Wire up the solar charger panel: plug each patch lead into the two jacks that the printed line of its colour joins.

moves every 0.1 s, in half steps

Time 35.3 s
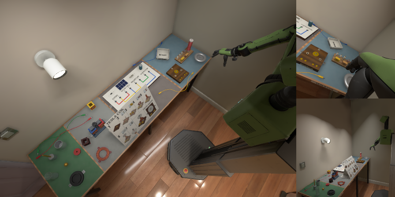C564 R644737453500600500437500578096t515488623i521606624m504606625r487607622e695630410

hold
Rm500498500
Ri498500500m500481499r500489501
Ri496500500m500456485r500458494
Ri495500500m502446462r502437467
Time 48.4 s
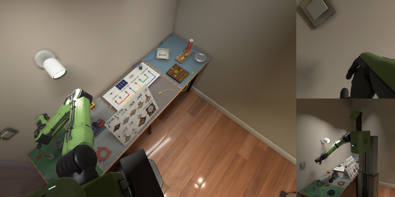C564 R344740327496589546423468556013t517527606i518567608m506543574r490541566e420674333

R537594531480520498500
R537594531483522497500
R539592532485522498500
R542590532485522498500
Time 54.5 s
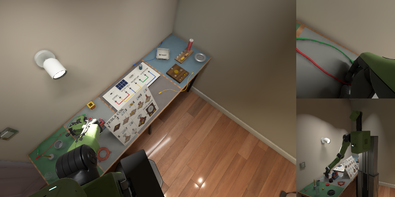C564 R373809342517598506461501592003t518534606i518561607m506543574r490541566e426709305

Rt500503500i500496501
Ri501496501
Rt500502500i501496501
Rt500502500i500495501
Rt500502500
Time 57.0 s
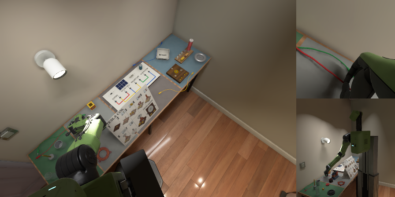C564 R370802344511599510449498586000t518540607i519552608m506544563r490542556e432704313

R481486512494464510500m500501499
R486486512494464510500t501511493
R491488511492464509500
R497486512491462511500m500500501
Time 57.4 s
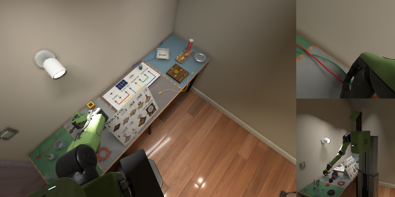C564 R366799346502600507428497570000t518540607i519552608m506545562r490543555e435699319

R504486514490462508500
R505484515490464508500
R508482514490464508500
R511476516490464508500
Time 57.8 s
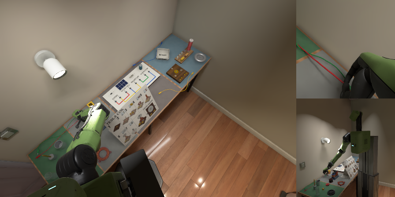C564 R367796349495600500413496549000t518540607i519552608m506545563r490543555e437694324

R513472517490464508500
R513468517490464508500
R515464518490464508500
R518458520490464508500
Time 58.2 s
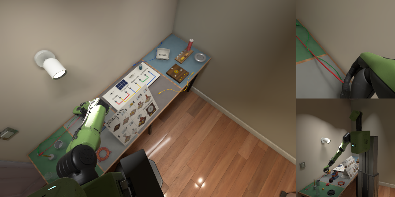C564 R370789352491599491403493525000t518540607i519552608m506545563r490543555e438688328

R521452519490464508500
R522446518489464507500
R525442517489464507500
R525438517489464507500
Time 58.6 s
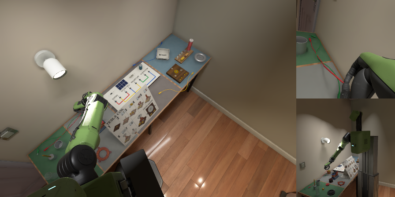C564 R373780356489598483401490503000t518540607i519552608m506545563r490543555e436682332

R525432517491464507500t501513492i502489493
R526426515490464506500t502515490i503487491
R528420516491466504500t502517489i503485490
R528416516491466504500t502519487i503484488
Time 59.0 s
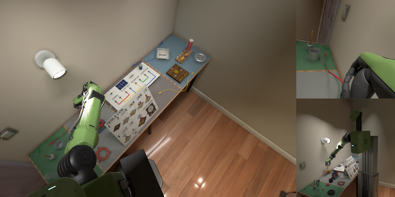C564 R379764360491596473404484476000t518541607i519552608m506545563r490543555e433676335

R525416517492468505500t503520485i504482487
R520422514494472503500t503521484i504481486
R514442508495480501500
R508472502
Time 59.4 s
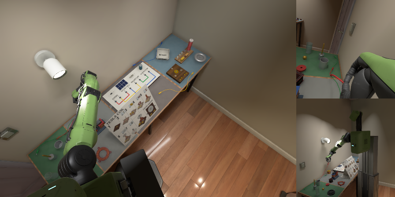C564 R384748363495594467411481458000t518541607i519552608m506545563r490543555e430671336

hold
hold
Rt502518488i503484489m500500499
Rt501514491i502488492r500501499
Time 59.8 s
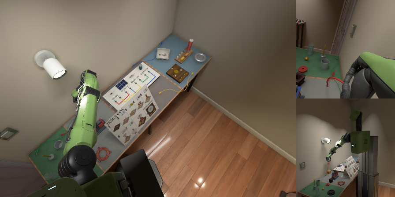C564 R384748363495594467412480458000t518541607i519552608m506545563r490543555e430671337

Rt501511493i502490494
hold
Rr500500501
hold
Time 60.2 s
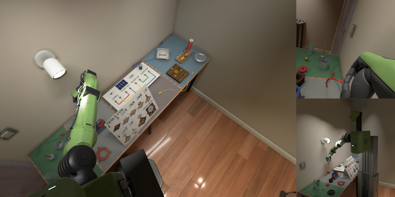C564 R384748363495594467412480458000t518540608i519552608m506545562r490544555e430671337

Rm500500501
B499500500
B495500502
B490500504
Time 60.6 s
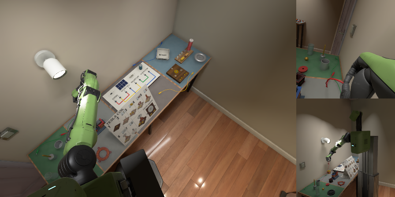C564 R384748363495594467412481458000t518540608i519552608m506545563r490544556e430671337

R503498499 B484500506
B478500508
B472500510
B467500512
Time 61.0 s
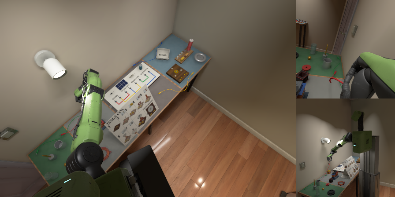C564 R389748365496594466412480456000t518540608i519552608m506545563r490544556e436671340

B462499514
B458499516
B453499516
B448499516
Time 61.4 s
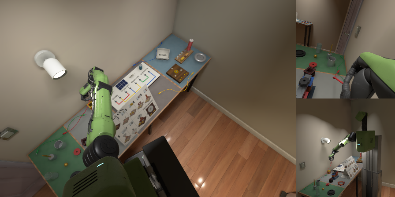C564 R398747368498594466415481452000t518540608i519552608m506545563r490544556e446671345

B444499519
B440499521
R500500500 B437499522
B434498524
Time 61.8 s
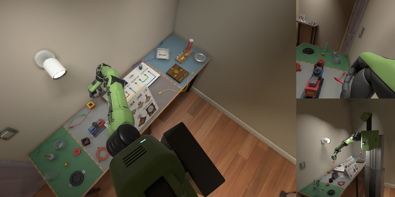C564 R412748375499594466417481447000t518540608i519552608m506545563r490544556e461671354

B431498525
B428498525
B426498524
B424498526
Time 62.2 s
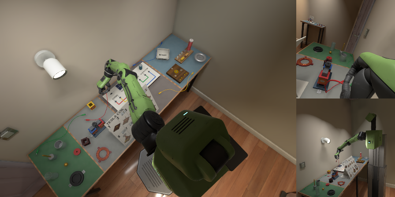C564 R427748383502594466422480441000t518540608i519552608m506545563r490544556e478671366

B423498526
B422498527
B422498527
B422498527
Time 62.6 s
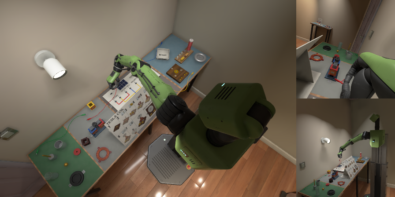C564 R444748394505594467427480435000t518540608i519552608m506545563r490544556e495671381

B423498527
B423498527
B424498526
B426498526
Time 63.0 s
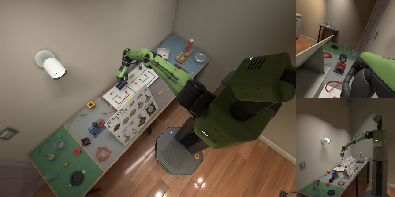C564 R458748404507594467431480430000t518540608i519552608m506545563r490544556e511671397

B428498525
B430498524
B433498523
B437498522
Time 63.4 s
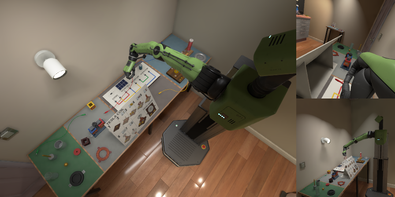C564 R472748417509594468437480425000t518540608i519552608m506545563r490544556e525671412

B440499520
B444499518
B448499518
B453499517
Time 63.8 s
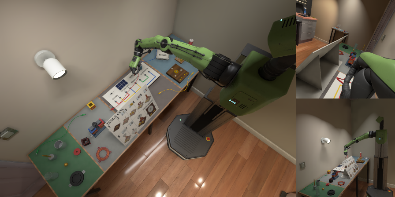C564 R483748428511594468442480421000t518540608i519552608m506545563r490544556e535671426

B457499515
B462499513
B467499511
B472499508
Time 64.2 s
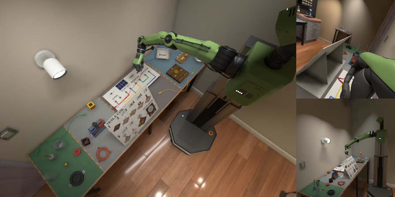C564 R489748435513594469445480419000t518540608i519552608m506545563r490544556e541671435

B478499506
B483500505
B489500503
hold
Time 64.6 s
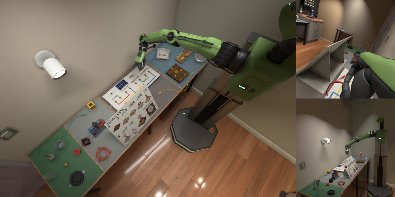C564 R492748439513594469446480418000t518540608i519552608m506545563r490544556e545671440

B499500495
B500500480
R501500502 B500500461
B500500447
